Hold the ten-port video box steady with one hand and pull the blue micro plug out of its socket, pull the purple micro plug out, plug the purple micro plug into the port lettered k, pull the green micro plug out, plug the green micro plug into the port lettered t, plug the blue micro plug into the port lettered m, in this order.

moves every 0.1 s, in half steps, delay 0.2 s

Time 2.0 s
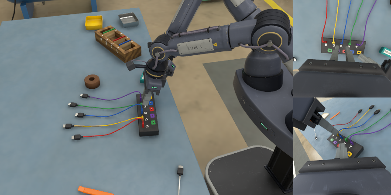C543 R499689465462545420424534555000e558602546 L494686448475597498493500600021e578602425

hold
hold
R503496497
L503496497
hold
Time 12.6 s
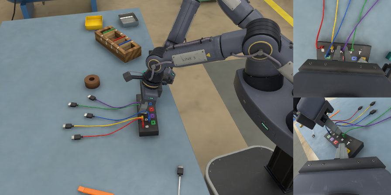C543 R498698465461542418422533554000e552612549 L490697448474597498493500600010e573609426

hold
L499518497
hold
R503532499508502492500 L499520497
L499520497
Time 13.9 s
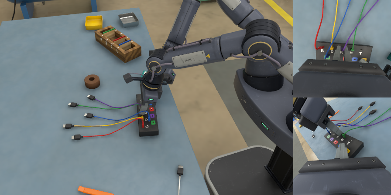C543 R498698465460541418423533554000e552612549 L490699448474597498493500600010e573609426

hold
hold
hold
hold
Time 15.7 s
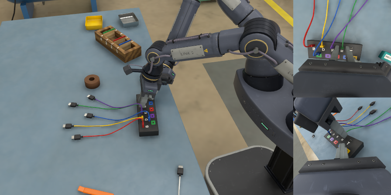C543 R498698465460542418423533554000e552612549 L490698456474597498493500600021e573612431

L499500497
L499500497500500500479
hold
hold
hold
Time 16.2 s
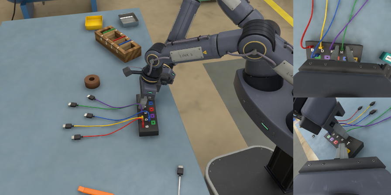C543 R498698465460541418423533554000e552612549 L490699456474597498493500600021e572612431

hold
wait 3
L501494498
L501486498
L501478498
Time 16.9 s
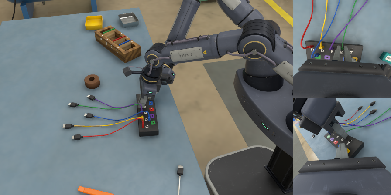C543 R498698465460541418423533554000e552612549 L490699456474597498493500600010e572612431

L501472498
L501482498
hold
hold
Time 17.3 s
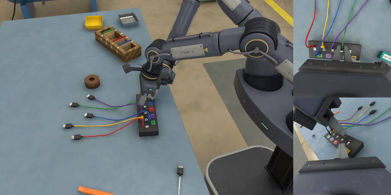C543 R498698465460542418423533554000e552612549 L490695456474597498493500600010e573611431

hold
L500500511
L498502525
L496504535
L496506535
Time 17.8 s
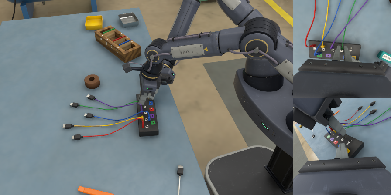C543 R498698465460541418423533554000e552612549 L490695458474597498493500600010e573612433

L498508525
L498508510
L499504502
hold
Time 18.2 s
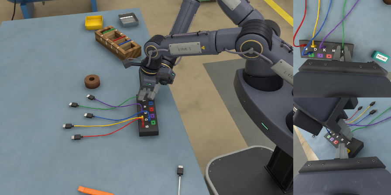C543 R498698465460541418423533554000e552612549 L489696465474597498493500600010e572615436

hold
hold
L501504498
L501510498
L499518497
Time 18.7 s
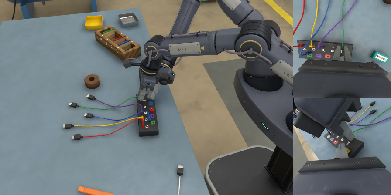C543 R498698465460541418423533554000e552612549 L489697465474597498493500600010e572615436

L499524497
L501524498
hold
hold
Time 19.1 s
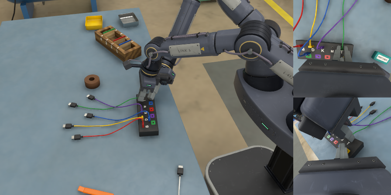C543 R498698465460542418423533554000e552612549 L489698465474596498493500600010e572616436

L501522498
L499528497
L499530497501500498500
L499528497
L501512498
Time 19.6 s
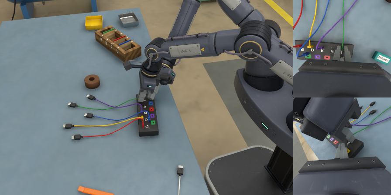C543 R498698465460541418423533554000e552612549 L489699465473596498493500600010e572616437

L501498498
L501496498
L501498498501500498511
hold
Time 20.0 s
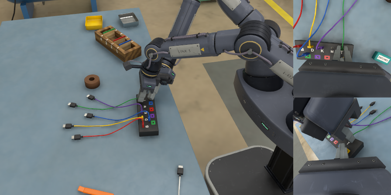C543 R498698465460541418423533554000e552612549 L489699465474597498493500600010e572616436

hold
hold
hold
hold
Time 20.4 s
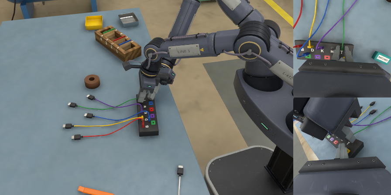C543 R498698465460541418423533554000e552612549 L489698465474597498493500600021e572616436

L499500497
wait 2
L503488499
L507474499
L513456495
L519448486500504500500
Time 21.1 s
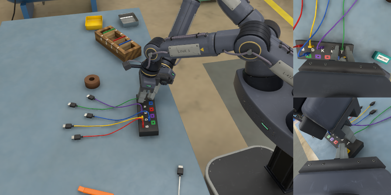C543 R498698465460541418423533554000e552612549 L489697465474597498493500600021e573614436

L522454464501508498500
L523472438500512496500
L521484418498516495500
L522494412499520493500
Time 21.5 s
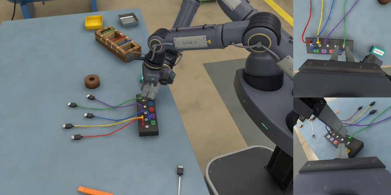C543 R498698465460541418423533554000e552612549 L493688461475597499496500600021e576607432

L521502413500518494500
L518508425500516496500
L509510452499510497500
L504512476501506498500
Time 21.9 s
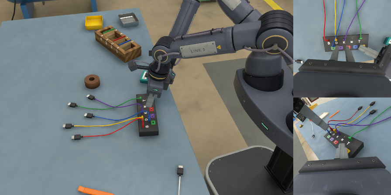C543 R498698465460542418423533554000e552612549 L498686443478598502509500600021e579600419

L499508491
hold
hold
L498512499498498499500
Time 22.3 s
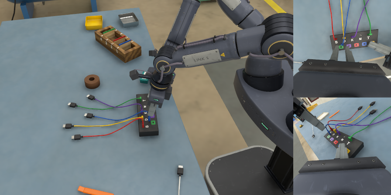C543 R498698465460542418423533554000e552612549 L499688437480598503515500599021e579599414

L496524498
L494534500500498500500
L492538499
L494532500
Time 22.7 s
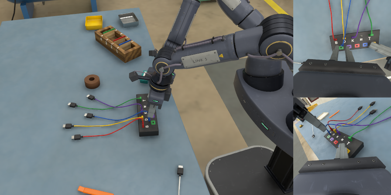C543 R498698465460541418423533554000e552612549 L498691437480598502514501599021e577601415

L496520498
L498510499
hold
hold
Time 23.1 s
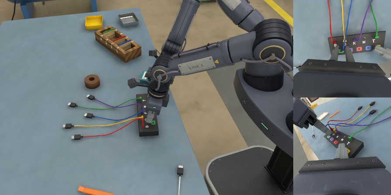C543 R498698465460541418423533554000e552612549 L497697437480598502513500599021e575604415

L500500500501500498479
hold
L501500498
hold
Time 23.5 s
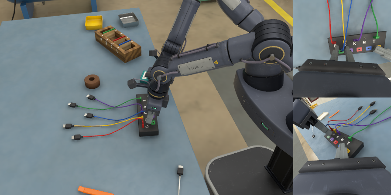C543 R498698465460541418423533554000e552612549 L497697437480598502513500599021e575604415

hold
hold
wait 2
L497494512501494503500
L494488530500488504500
